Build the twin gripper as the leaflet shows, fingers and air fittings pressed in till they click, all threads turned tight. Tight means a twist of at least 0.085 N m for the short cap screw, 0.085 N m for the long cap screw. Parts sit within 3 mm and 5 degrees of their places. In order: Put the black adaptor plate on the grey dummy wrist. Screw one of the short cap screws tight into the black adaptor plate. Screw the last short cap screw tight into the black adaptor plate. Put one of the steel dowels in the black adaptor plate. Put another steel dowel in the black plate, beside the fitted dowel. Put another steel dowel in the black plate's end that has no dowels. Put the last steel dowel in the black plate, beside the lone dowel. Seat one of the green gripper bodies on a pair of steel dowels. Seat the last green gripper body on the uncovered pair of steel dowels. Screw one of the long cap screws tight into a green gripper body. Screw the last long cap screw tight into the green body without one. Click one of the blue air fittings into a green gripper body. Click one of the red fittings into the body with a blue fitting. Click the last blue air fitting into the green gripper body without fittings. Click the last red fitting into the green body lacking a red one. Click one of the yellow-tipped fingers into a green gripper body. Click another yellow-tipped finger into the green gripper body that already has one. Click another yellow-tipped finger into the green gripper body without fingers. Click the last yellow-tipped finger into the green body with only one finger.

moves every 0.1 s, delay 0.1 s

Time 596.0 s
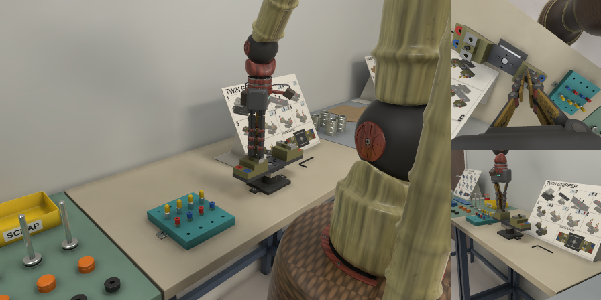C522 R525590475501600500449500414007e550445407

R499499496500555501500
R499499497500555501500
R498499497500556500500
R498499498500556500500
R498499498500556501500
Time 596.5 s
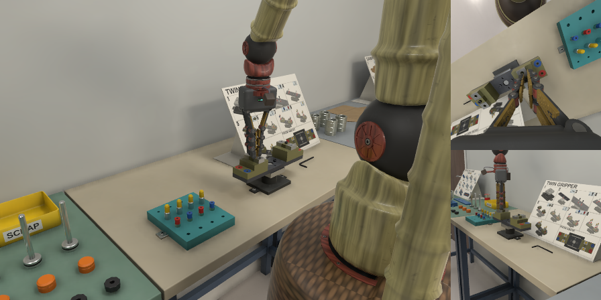C522 R524590475501600500401501489007e549445407

R498499499500556501500
R498499499500555501500
R498499500500555501500
R499499500500556501500
R499499501500556501500
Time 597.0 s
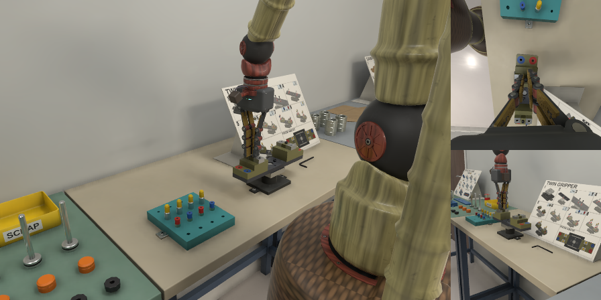C522 R522590475500600500447500585007e549445407

R499499501500556501500
R500499501500554500500
R500499500501542500500
R500499499501528500500
R500499499500514500500
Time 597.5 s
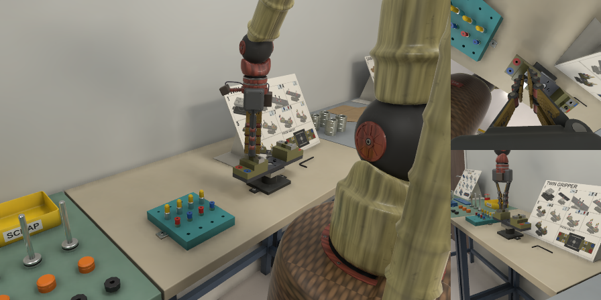C522 R522590477500600501525499597008e549445408

hold
hold
R500498498500500500510
R500498498500500500509
hold
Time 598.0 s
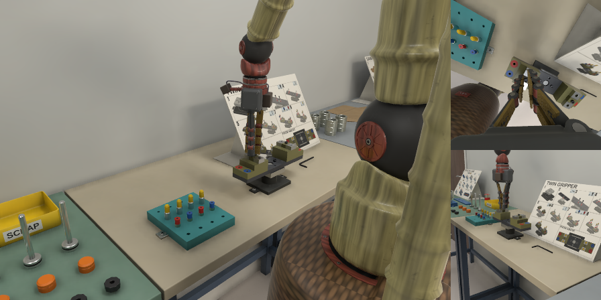C522 R522590477500600500529500596008e548446408

hold
hold
hold
hold
R501498499
hold
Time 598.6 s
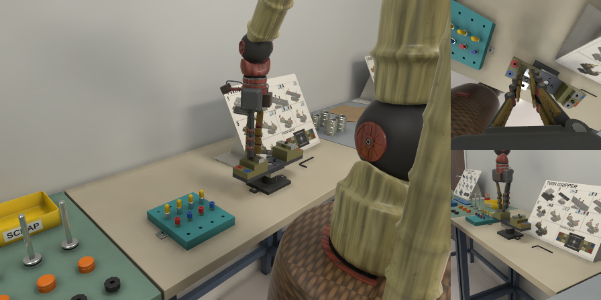C522 R522590476500600500529500596017e548446408

hold
hold
R499489498
R498482496500499500505
R494482490501495500500
R488490482500489500500
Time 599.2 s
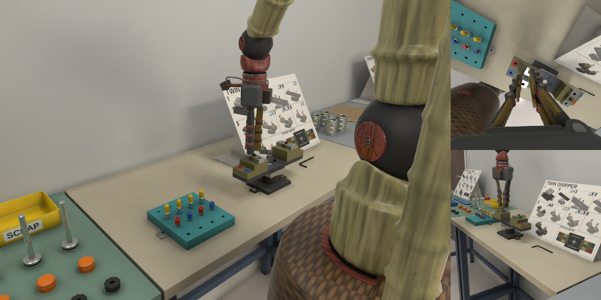C522 R521585475500600500526500597017e549443404

R480502472500479500500
R473513464500470500500
R469520459500462500500
R468521457499457500500
R469522456499457500500
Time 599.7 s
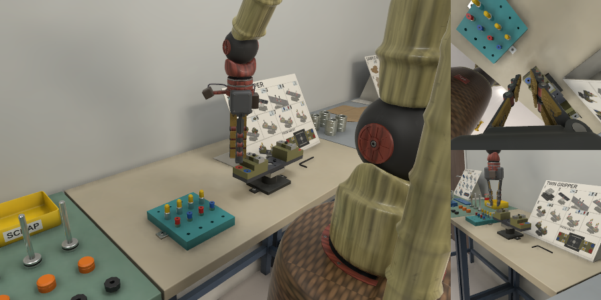C522 R508590459501600501477500597022e543443399

R471522458499461501500
R476525467500472501500
R483528476500483501500
R491527487499492501500
R498522495
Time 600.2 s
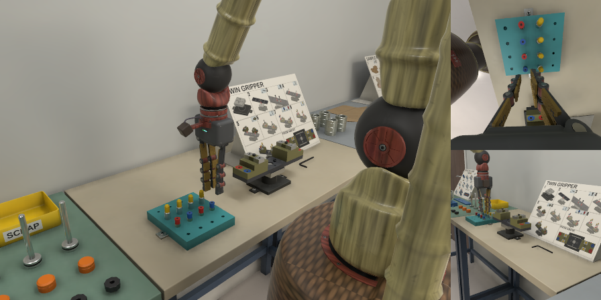C522 R496605442501600500431501572022e533449399

R501513500
R502505500500500501500
hold
hold
hold
